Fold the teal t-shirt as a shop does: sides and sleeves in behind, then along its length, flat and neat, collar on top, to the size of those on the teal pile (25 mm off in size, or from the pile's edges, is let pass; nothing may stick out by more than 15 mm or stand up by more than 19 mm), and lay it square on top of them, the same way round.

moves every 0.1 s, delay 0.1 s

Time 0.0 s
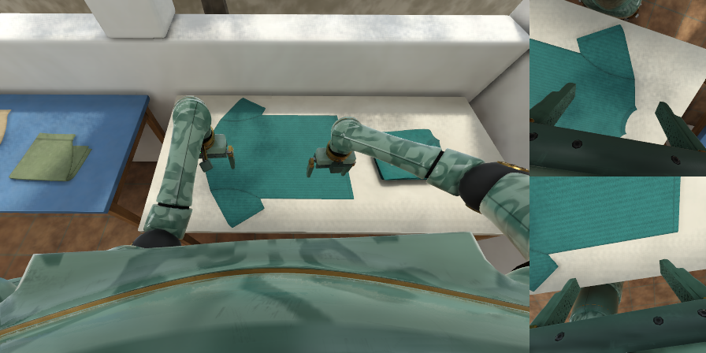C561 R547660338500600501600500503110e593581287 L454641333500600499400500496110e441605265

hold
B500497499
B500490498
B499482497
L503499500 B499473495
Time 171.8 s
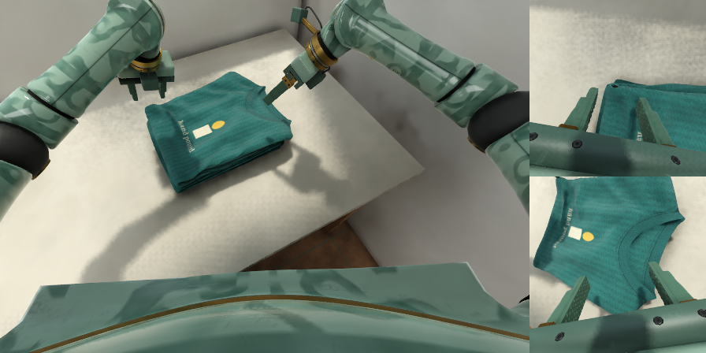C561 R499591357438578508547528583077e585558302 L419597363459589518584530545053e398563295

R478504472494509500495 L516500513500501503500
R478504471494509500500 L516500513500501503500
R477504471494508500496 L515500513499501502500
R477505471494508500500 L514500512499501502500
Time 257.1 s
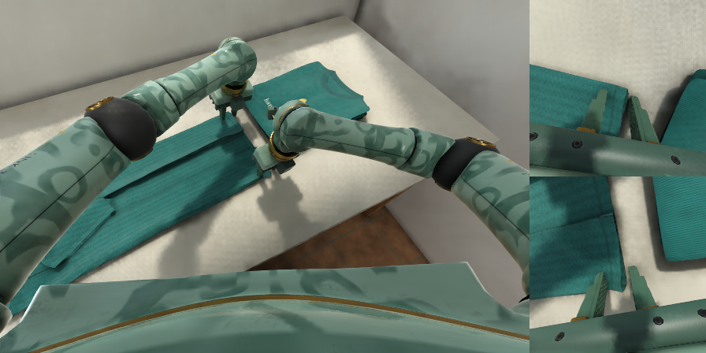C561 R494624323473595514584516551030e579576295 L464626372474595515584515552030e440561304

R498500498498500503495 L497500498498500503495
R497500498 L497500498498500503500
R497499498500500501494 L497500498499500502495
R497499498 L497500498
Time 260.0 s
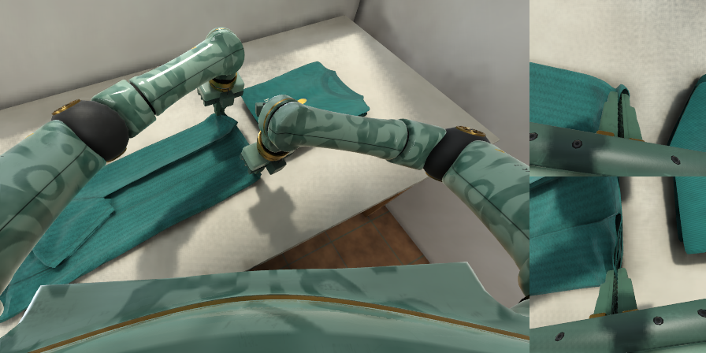C561 R489617319475596516585513552003e573573300 L459619368475596516585514551003e427562303

R491484494501500498500 L492484494501500498500
R491484494501500498500 L491484494501500498500
R491484494501500498500 L491484494501500498500
R491485494501500498500 L491484494501500498500
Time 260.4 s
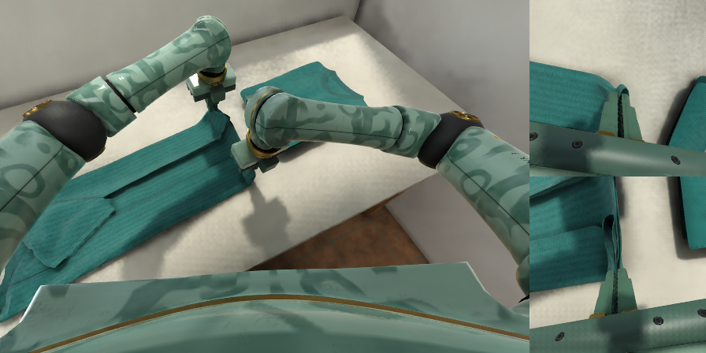C561 R485610317478596517585510552003e568568303 L455612366478596517585510552003e419561303

R491485494501500498500 L491486494501500498500
R491486494501500498500 L491487494
R491488494501500498500 L491487494501500499500
R491488494 L491487494501500498500
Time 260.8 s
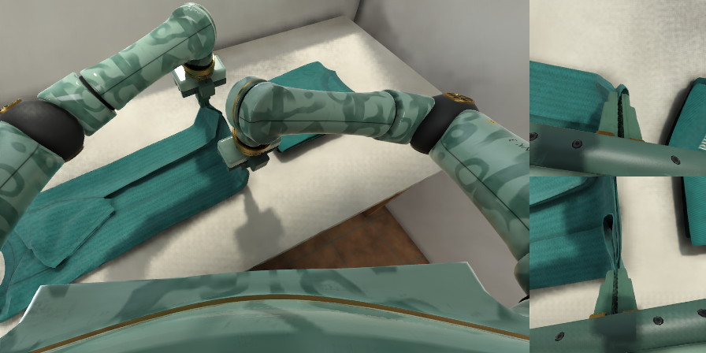C561 R481604314481596519585507552003e563563307 L451606363481596519585507552003e412559301

R491487494501500499500 L490488494
R491488493501499498500e486491504 L491488494500500498500
R491489494501500498500 L492489494501500498500
R492490495 L492490494
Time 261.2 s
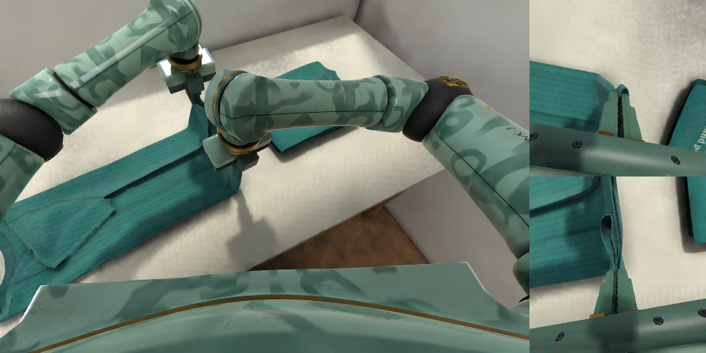C561 R477599312483597520585504552003e557558309 L447600361484597520585504552003e405557300

R493491496501500499500 L493492495501500499500
R496494497501500498500 L496494497501500498500
R497496498501500498500 L497496498
L499498498500500499500
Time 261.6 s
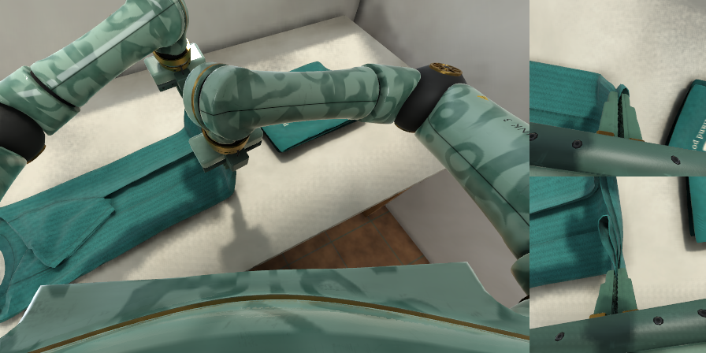C561 R474595310486597522586501552003e552554311 L444597359486597522585501552003e400556298

R500499499 L500499499
hold
hold
hold
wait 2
